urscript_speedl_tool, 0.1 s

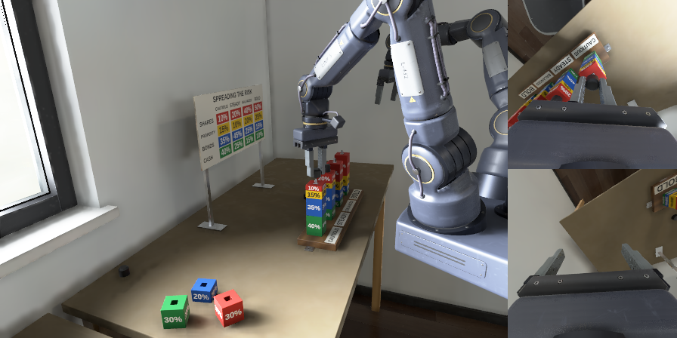R 527 169 1435, -11 99 13, -76 0 -65, 110. L 150 288 908, 0 100 0, -91 0 -41, 25. Base. Camera 493, -2 29 96, 100 6 0

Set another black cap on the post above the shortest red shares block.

speedl(in_tool([0.000, 0.000, 0.000, 0.00, 0.00, 0.00]), a=5) # right
rq_move(0) # right
speedl(in_tool([0.000, 0.000, 0.020, 0.00, 0.00, 0.00]), a=5) # left
rq_move(222) # left
set_base([0.000, 0.000, 0.00])
